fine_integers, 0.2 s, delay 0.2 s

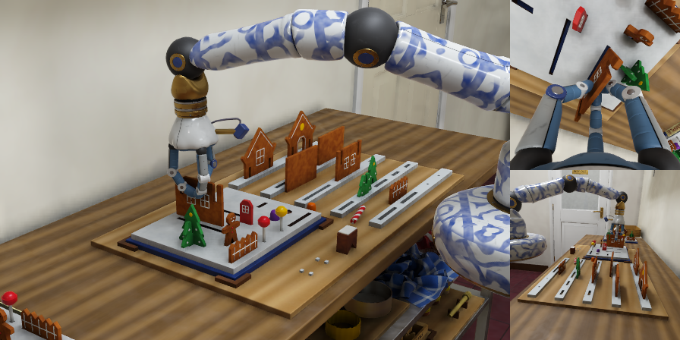R 667 35 887, -6 -1 -100, 40 92 -3, 4, tips 0 -11 146, 7 6 144, -7 6 144. Camera 314 1274 1397, 18 -92 -34, -98 -20 1
66715,3452,88708,-6354,-30203,333,387,0,-1091,14551,703,629,14429,-712,623,14375

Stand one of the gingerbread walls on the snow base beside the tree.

66539,3279,88306,-6238,-30206,451,62,0,498,13654,-881,-486,13236,766,-481,13287
